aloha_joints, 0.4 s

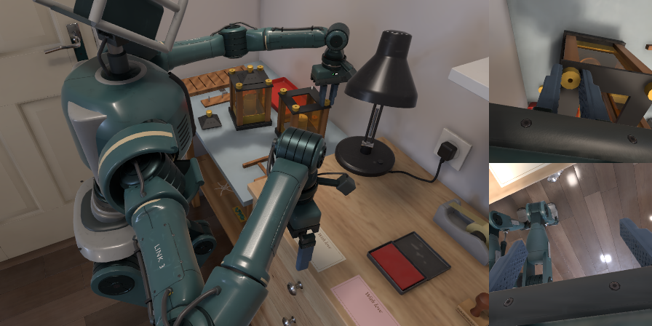R joints 113 91 -87 135 -72 109 -134, 269 -349 1033, 0 -1 -100, 0 -100 1, 110. L joints 87 17 -76 52 80 -99 -59, 609 152 961, 0 -1 -100, -100 5 0, 21. Torso joints 360. Base. Camera 64 -730 1597, 22 71 -67, 95 -30 0
[1.527, 0.299, -1.327, 0.907, 1.401, -1.724, -1.035, 0.19, 1.966, 1.594, -1.518, 2.353, -1.252, 1.897, -2.333, 1.00, 0.360, 0.000, 0.000, 0.000]

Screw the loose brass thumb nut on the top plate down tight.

[1.536, 0.300, -1.342, 0.902, 1.415, -1.720, -2.030, 0.16, 1.968, 1.592, -1.517, 2.351, -1.249, 1.899, -2.331, 1.00, 0.359, 0.000, 0.000, 0.000]
